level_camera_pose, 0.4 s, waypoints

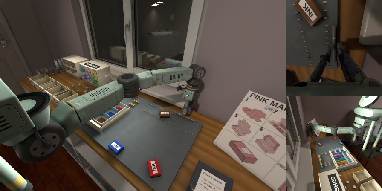R 258 503 617, -8 99 -9, 62 12 77, 17. Base. Camera 563, 0 54 84, 100 0 0
R565626404492599491562512577017 B500500500

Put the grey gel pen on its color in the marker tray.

R564632404492599491562512577017
